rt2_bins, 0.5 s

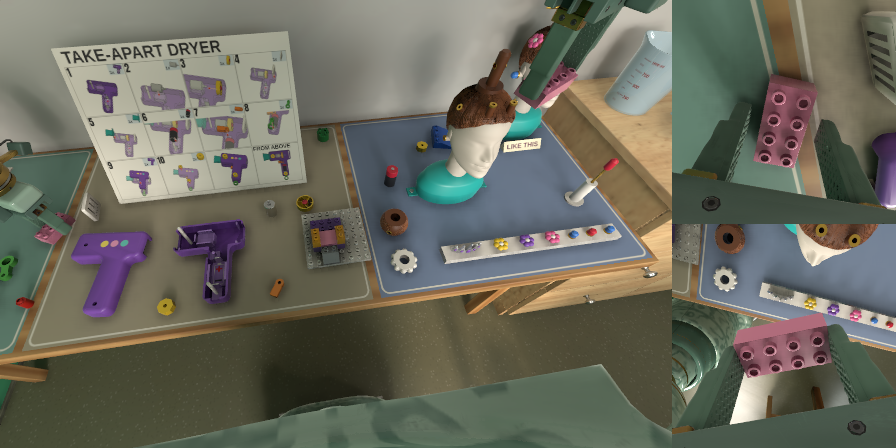R 441 -300 352, 0 -1 -100, 47 -88 0, 63. L 574 521 22, 0 0 -100, -42 -91 0, 50. Base. Head -9 57. Camera 157 -10 546, 53 -8 -84, -15 -99 0

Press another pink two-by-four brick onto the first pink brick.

0 128 132 124 128 128 126 133 128 128 135 128 128 128 252 128 128 128 128 128
